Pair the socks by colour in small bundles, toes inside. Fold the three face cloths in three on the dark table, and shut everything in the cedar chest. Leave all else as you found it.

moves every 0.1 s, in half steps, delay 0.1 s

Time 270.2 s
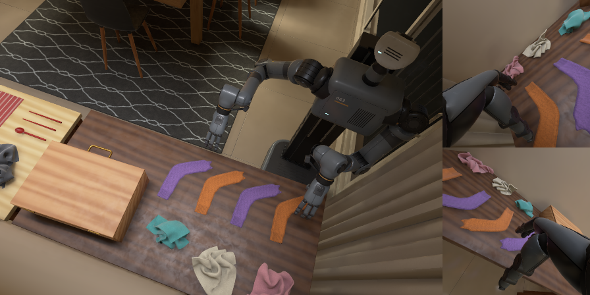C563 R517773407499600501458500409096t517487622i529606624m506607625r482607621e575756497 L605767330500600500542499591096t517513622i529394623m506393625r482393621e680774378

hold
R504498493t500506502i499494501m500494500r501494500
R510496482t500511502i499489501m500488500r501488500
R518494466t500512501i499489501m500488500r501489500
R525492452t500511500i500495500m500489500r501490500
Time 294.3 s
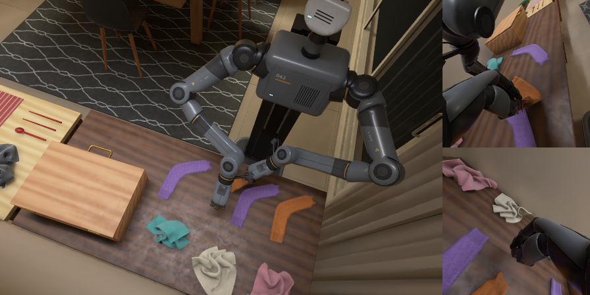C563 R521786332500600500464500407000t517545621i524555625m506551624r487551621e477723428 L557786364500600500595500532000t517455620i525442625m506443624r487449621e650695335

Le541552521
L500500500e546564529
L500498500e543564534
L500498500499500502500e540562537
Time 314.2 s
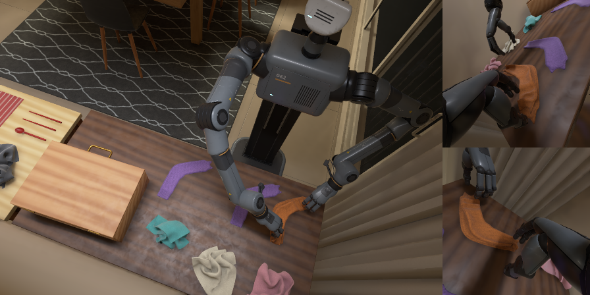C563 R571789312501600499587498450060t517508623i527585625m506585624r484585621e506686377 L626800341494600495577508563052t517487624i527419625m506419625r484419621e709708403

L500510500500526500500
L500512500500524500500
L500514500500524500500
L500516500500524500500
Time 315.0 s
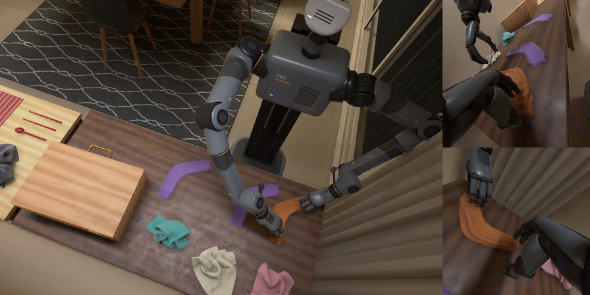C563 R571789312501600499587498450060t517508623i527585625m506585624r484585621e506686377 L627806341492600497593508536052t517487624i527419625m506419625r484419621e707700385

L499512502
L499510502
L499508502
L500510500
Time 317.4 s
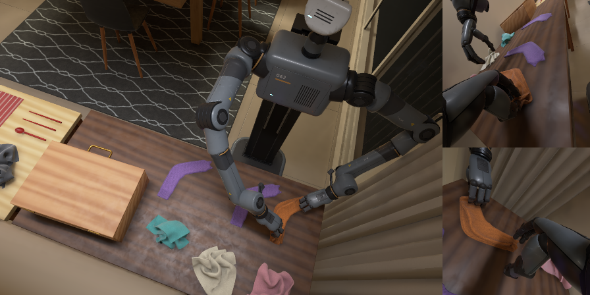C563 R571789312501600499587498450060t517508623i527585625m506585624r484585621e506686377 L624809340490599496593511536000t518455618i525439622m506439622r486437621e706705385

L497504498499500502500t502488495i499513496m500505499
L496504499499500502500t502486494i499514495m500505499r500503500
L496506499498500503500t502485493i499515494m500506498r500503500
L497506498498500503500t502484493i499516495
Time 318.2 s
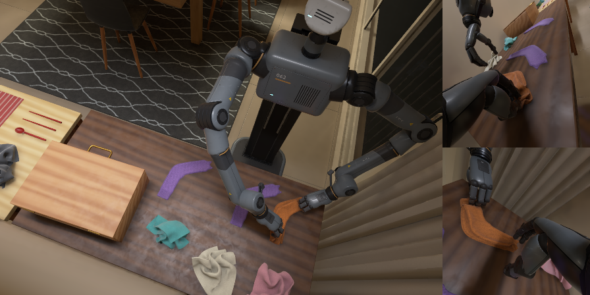C563 R571789312501600499587498450060t517508623i527585625m506585624r484585621e506686377 L622809339484599495592517535000t518455619i525440624m506442623r487443621e706707386

Li499518493r500502500
L500506500500498500500
Lt502481491m500507497
Lr500501500
Li498519493
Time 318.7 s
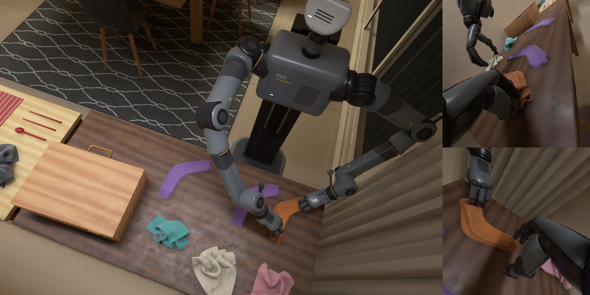C563 R571789312501600499587498450060t517508623i527585625m506585624r484585621e506686377 L622809339484598494592517535000t518455620i525440625m506443623r487446621e706707387

Lm500508497
hold
Lt503480490i498519492r500501500
Lm500508497
L500504500
L500500500499500497500i498520492
L498492499501500496500
L494482498503500495500t503479490m500508496r500501500
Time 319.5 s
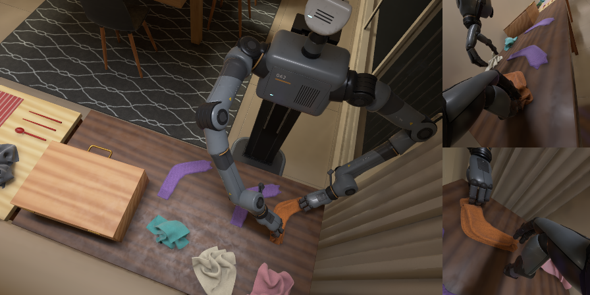C563 R571789312501600499587498450060t517508623i527585625m506585624r484585621e506686377 L622808339485599494592516535000t518455620i525441625m506443624r487447621e706706387

L492476497503500492500
L488474497504500491500m500509496
L485474497505500489500t503478489
L482474495506500485500i498521491
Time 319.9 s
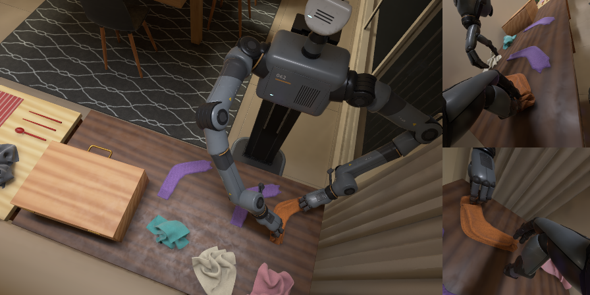C563 R571789312501600499587498450060t517508623i527585625m506585624r484585621e506686377 L620803338492600497593509536000t518455621i525440625m506443624r487448621e705701381

L478476493506502480500r500501500
L475480490507502478500
L472482491508502477500
L471488493508502477500
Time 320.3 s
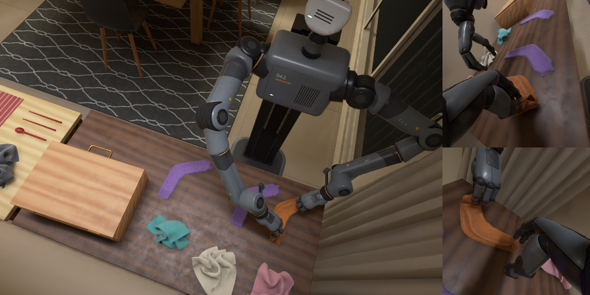C563 R571789312501600499587498450060t517508623i527585625m506585624r484585621e506686377 L615798336508600503593492535000t518455621i525440625m506443624r487449621e701695369

L471492493508502477500
L471498493508502477500e460508452
L471502493508502477500
L472506491508502477500
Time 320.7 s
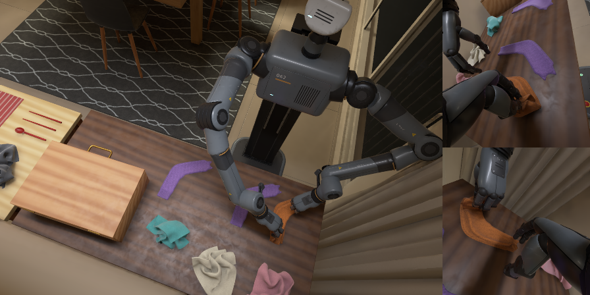C563 R571789312501600499587498450060t517508623i527585625m506585624r484585621e506686377 L610798335522597508591476533000t518455621i525441625m506444624r487449621e695696361

L472508491507502478500
L474508492506502480500
L476510493506502480500
L477514492505500482500
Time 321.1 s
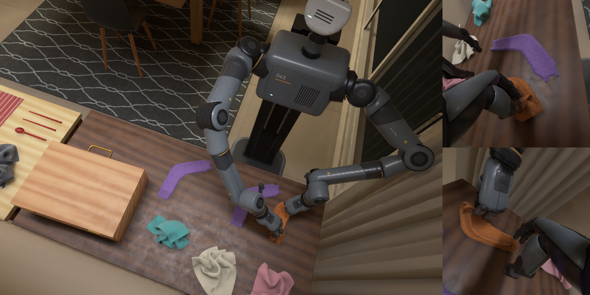C563 R571789312501600499587498450060t517508623i527585625m506585624r484585621e506686377 L605799333538592513587460530000t518455621i525441625m506444624r487449621e685700353

L478518493504500483500
L483522496503500488500
L488522497504500491500
L492516497502500494500
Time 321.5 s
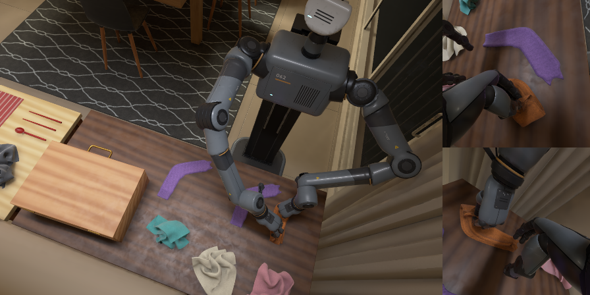C563 R571789312501600499587498450060t517508623i527585625m506585624r484585621e506686377 L601804332549586517581448528000t518455621i525441625m506444624r487449621e674706347

L493510500499500497500
hold
hold
hold
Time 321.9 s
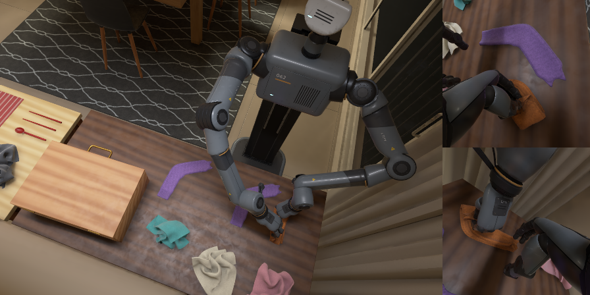C563 R571789312501600499587498450060t517508623i527585625m506585624r484585621e506686377 L601805332550585517580447528000t518456621i525441625m506444624r487449621e673707347

hold
hold
hold
L500498500499500504500t502483492i499516494m500505498r500496501
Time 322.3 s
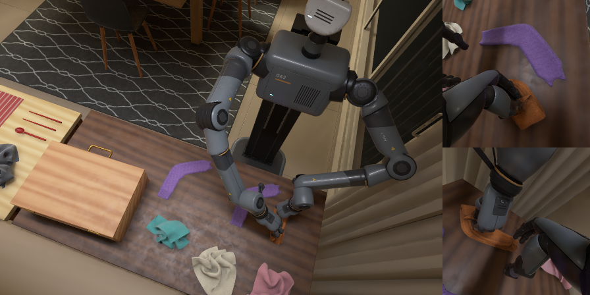C563 R571789312501600499587498450060t517508623i527585625m506585624r484585621e506686377 L601805332550585517580448528000t518456621i525441625m506444624r487449621e673707347

L502498501497500508500t500503500i500500498m500492500r499488501
L502498501496500509500t499526503i502483500m500484500r498478501
L502496501497500512500t499532503i502483500m500480501r498478499
L503496499497500512500t499528501i502481500m500485500
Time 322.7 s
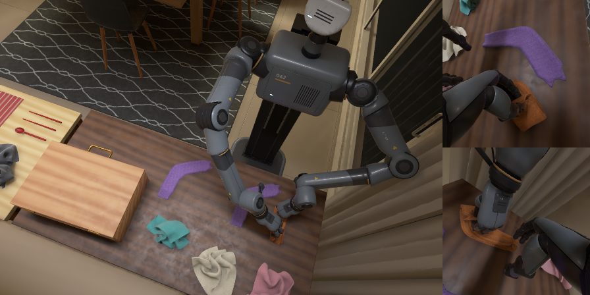C563 R571789312501600499587498450060t517508623i527585625m506585624r484585621e506686377 L601805332543589515584454529030t517475624i526428625m506429624r485429622e676707349

L502498501497500512500t499513500i501491500m500490500r499490499
L502498501496500509500t500504500
L502498501496500509500i500498500
L502494501498500511500i500498500
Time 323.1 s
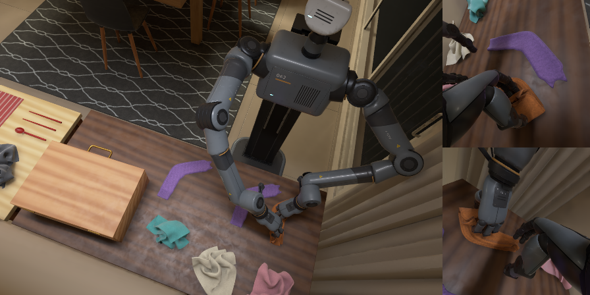C563 R571789312501600499587498450060t517508623i527585625m506585624r484585621e506686377 L601804332537592513587461530052t517488624i527420625m506420624r484419621e679706350

L502490501498500511500i500499500
L503486499497500512500
L504482501494500515500
L505478503494500520500
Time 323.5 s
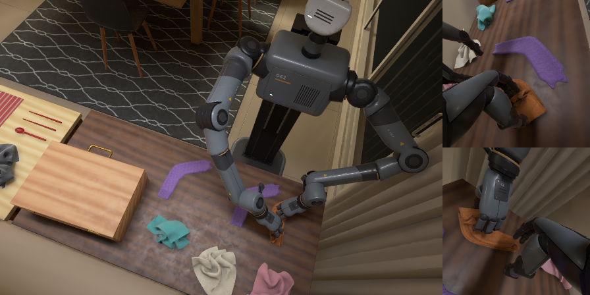C563 R571789312501600499587498450060t517508623i527585625m506585624r484585621e506686377 L601801332527596509591471531052t517488624i527419625m506419624r484419621e685704354

L507478504494500520500
L512482503494500520500
L514484505493500522500
L520486506493500522500
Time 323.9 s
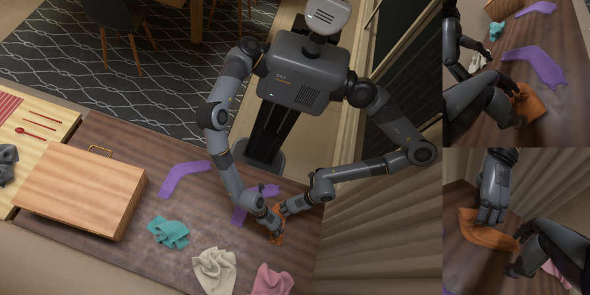C563 R571789312501600499587498450060t517508623i527585625m506585624r484585621e506686377 L603797332512599504594487532052t517488624i527419625m506419624r484419621e693700360

L528488509493500522500
L529490507494498520500
L528492509495500518500
L522496510495500514500
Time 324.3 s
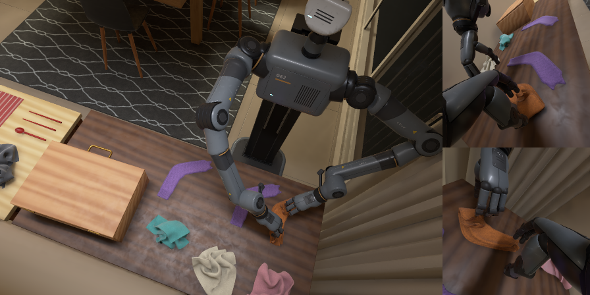C563 R571789312501600499587498450060t517508623i527585625m506585624r484585621e506686377 L608795334497600499595503532052t517488624i527419625m506419624r484419621e700697369

L515498506497500508500
L508500503
hold
hold
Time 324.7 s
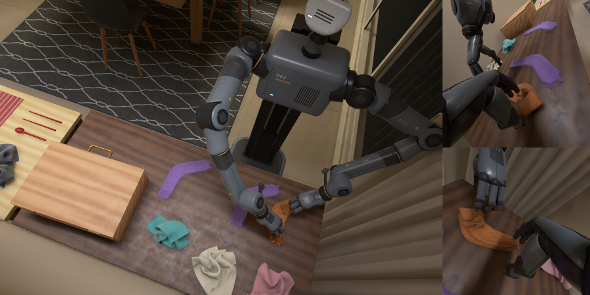C563 R571789312501600499587498450060t517508623i527585625m506585624r484585621e506686377 L610794335493600498594507532052t517488624i527419625m506419624r484419621e702697372

hold
hold
hold
hold
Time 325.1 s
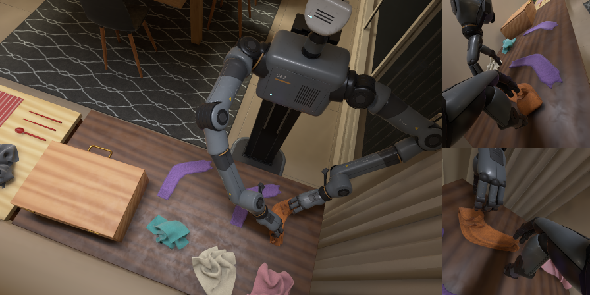C563 R571789312501600499587498450060t517508623i527585625m506585624r484585621e506686377 L610795335494600498594507532052t517488624i527419625m506419624r484419621e702697372

L499504502501500503500t500495500i500505500m500505500r500505500
L497508505499498504500
L497516508498498506500t500495500i500505500m500505500r500505500
L496520509497498508500t500496500i500505500m500504500r500504500
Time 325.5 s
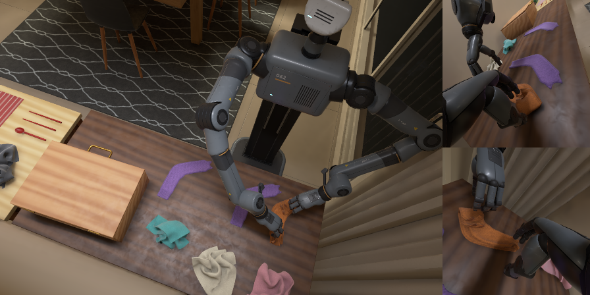C563 R571789312501600499587498450060t517508623i527585625m506585624r484585621e506686377 L609796336491600497594509533044t517484624i526423625m506424624r485423621e702698373

L496524509496498509500t499500500i500501500m500499500
L497528508497498508500t500492499i500505499m500502500r500502500
L496528507497500505500t500499500i500501500
L495528504497500505500t500494499i500504499r500504500
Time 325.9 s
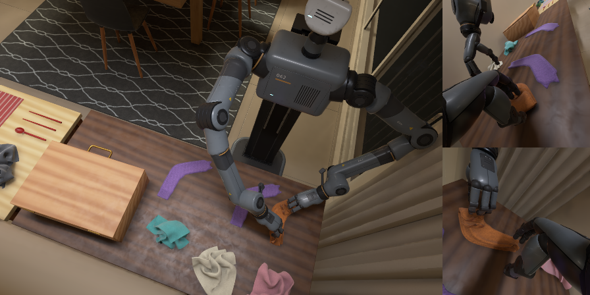C563 R571789312501600499587498450060t517508623i527585625m506585624r484585621e506686377 L608802338485599495593515534035t517478623i526428624m506426624r485426621e703708380

L497526501t500501500i500499500r500501500
L498522499r500499500
L497516498r500498500
L498512499499500502500
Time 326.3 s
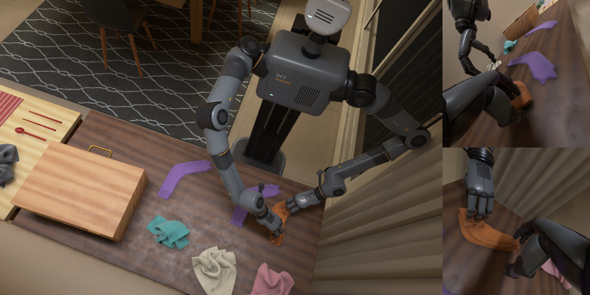C563 R571789312501600499587498450060t517508623i527585625m506585624r484585621e506686377 L608807337484599494593517534035t517479623i526427624m506427624r485427621e701713381

hold
hold
Lm500499500
hold
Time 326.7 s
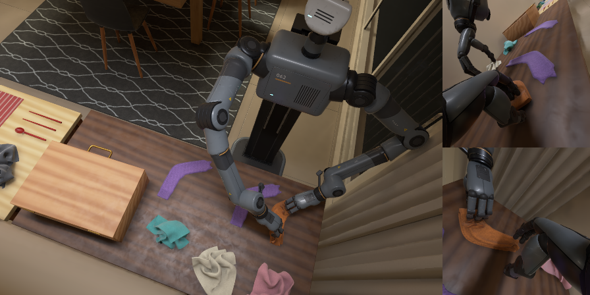C563 R571789312501600499587498450060t517508623i527585625m506585624r484585621e506686377 L608808337483598494593518533035t517479623i526427624m506427624r485427621e701714382

hold
L498502499m500500501r500501500
L496504499t500496500i500504500m500504500r500505500
L494504498m500505500
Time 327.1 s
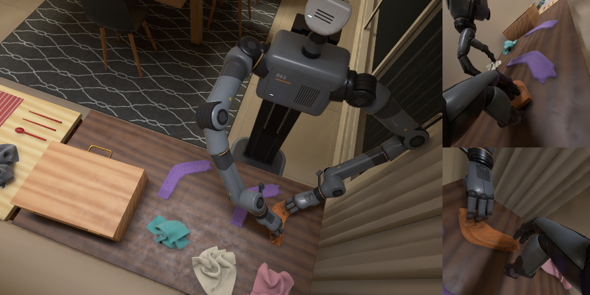C563 R571789312501600499587498450060t517508623i527585625m506585624r484585621e506686377 L607807337483598494593518534036t517479623i526427624m506427625r485427621e701714382

L494504498i500504500m500505500r500505500
L493504496501500503500t500497500i500504500m500505500r500505500
L494504498t500497500i500504500m500505500r500505500
L496504499499500502500i500504500m500505500r500505500
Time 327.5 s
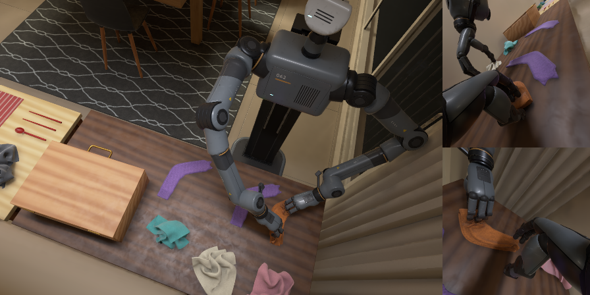C563 R571789312501600499587498450060t517508623i527585625m506585624r484585621e506686377 L606808337482598494592519533024t517475623i525434624m506434625r486435621e700714381

L494504498498500503500t500497500i500504500m500505500r500505500
Lt500496500i500504500m500505500r500505500
L497506498501500503500i500504500m500505500r500505500
L497506498499500504500t500496500i500504500m500505500r500505500
